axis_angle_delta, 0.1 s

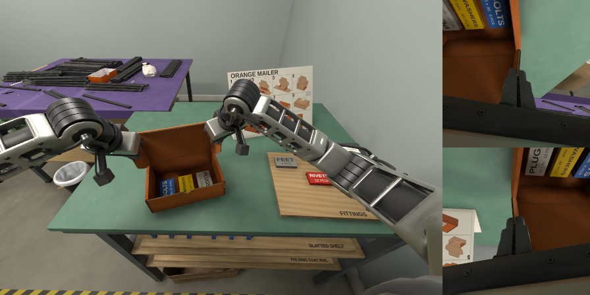R 518 -121 182, 47 12 -87, -32 95 -5, 2. L 513 130 183, 48 -9 -87, 28 96 5, 2. Base. Head -15 43. Camera 120 -22 525, 71 -19 -68, -26 -97 0

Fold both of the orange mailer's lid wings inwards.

right position: -1.0 1.8 -0.6; rotation: 0.21 -0.20 -0.96 19.3; gripper: 0.0
left position: -1.0 -1.8 -0.7; rotation: -0.18 -0.22 0.96 19.4; gripper: 0.0
base: 0.0 0.0 0.0
